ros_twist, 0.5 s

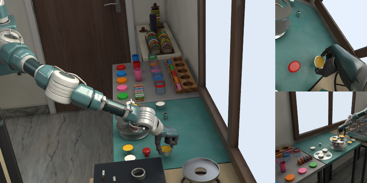R 575 -499 850, 0 -1 -100, 95 31 0, 28, tips 15 16 124, 15 75 125, 7 45 63, -10 42 56, -22 42 51. Base. Camera 125 -1631 1745, 26 85 -46, 94 -34 -9

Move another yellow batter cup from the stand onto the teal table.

twist: {linear: {x: -0.001, y: 0.000, z: -0.022}, angular: {x: 0.00, y: 0.02, z: 0.00}}
gripper: {position: 0.013}
thumb: {thumb_x: 0.000, thumb_y: 0.000, thumb_z: 0.000}
index: {index_x: 0.000, index_y: 0.000, index_z: 0.000}
middle: {middle_x: 0.000, middle_y: 0.000, middle_z: 0.000}
ring: {ring_x: 0.000, ring_y: 0.000, ring_z: 0.000}
little: {little_x: 0.000, little_y: 0.000, little_z: 0.000}
cmd_vel: {linear: {x: 0.000, y: 0.000}, angular: {z: 0.000}}
